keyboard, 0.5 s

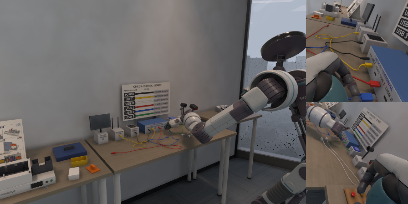R 943 339 1939, -18 98 7, -98 -18 5, 9, tips 24 37 133, 26 80 135, 8 54 93. L 133 585 1766, -47 71 53, 74 -2 68, 0, tips 25 -45 133, 28 -65 136, 9 -55 79. Base. Camera 1425, 0 18 98, 100 0 0

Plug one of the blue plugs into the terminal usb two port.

R> x1 L> d2 r5 w10 i3 e2 j1 index 0 1 0 middle 0 -1 0
